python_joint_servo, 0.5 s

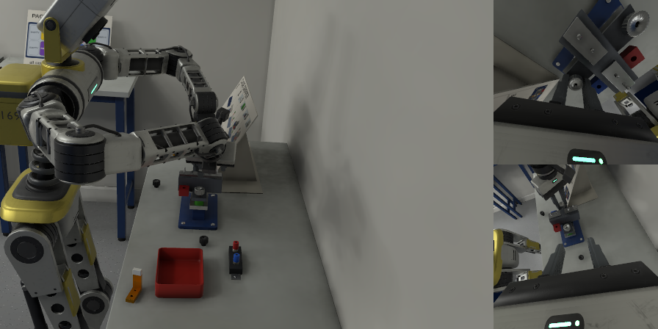R joints 107 66 -108 111 134 -52 124, 420 -147 249, 7 74 -67, 100 -9 0, 44. L joints 87 36 -97 110 -96 83 13, 396 111 111, 0 0 -100, -88 -47 0, 26. Torso joints 473. Base. Camera 391 -1369 821, 8 90 -42, 100 -5 8
right.servo_j([1.860, 1.147, -1.880, 1.936, 2.333, -0.907, 2.168])
right.gripper.move(0.044)
left.servo_j([1.512, 0.630, -1.693, 1.926, -1.671, 1.441, 0.219])
left.gripper.move(0.026)
torso.move(0.473)
base.move(0.000, 0.000, 0.000)

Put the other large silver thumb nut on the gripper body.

right.servo_j([1.868, 1.146, -1.876, 1.934, 2.335, -0.914, 2.175])
left.servo_j([1.541, 0.635, -1.715, 1.932, -1.653, 1.426, -0.867])
left.gripper.move(0.000)
torso.move(0.469)
